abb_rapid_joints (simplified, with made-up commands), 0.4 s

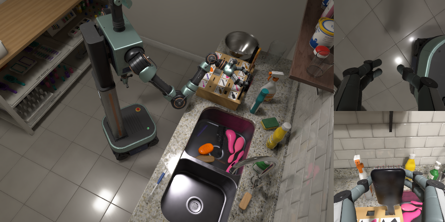R joints 31 33 110 -24 -87 129, 595 -555 1178, 56 -80 -24, -81 -58 3, 66, tips 0 -44 145, 12 39 146, -12 39 146. L joints -13 8 34 0 -16 90, 132 352 386, 7 13 -99, -2 -99 -13, 32, tips 0 25 145, 12 -24 147, -12 -23 146. Torso joints 687. Base. Camera -261 -1120 2193, 28 47 -84, 89 -46 4
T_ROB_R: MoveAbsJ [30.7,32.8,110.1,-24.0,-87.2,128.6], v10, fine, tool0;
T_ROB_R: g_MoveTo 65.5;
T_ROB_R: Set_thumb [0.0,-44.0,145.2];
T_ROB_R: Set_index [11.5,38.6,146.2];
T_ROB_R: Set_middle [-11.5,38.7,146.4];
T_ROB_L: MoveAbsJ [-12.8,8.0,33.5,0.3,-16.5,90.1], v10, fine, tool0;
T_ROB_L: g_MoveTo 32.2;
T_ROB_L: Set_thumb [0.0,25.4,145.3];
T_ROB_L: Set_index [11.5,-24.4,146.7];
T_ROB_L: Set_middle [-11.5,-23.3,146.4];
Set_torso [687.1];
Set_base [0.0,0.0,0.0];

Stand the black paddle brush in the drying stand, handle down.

T_ROB_R: MoveAbsJ [26.0,32.7,109.7,-25.3,-84.0,133.1], v80, fine, tool0;
T_ROB_R: g_MoveTo 50.5;
T_ROB_R: Set_thumb [0.0,-20.0,141.2];
T_ROB_R: Set_index [11.5,20.7,143.3];
T_ROB_R: Set_middle [-11.5,19.2,143.3];
T_ROB_L: MoveAbsJ [-12.8,8.0,33.5,0.5,-16.4,89.9], v10, fine, tool0;
T_ROB_L: g_MoveTo 32.4;
T_ROB_L: Set_thumb [0.0,25.5,145.3];
T_ROB_L: Set_index [11.5,-23.9,146.7];
T_ROB_L: Set_middle [-11.5,-24.0,146.1];
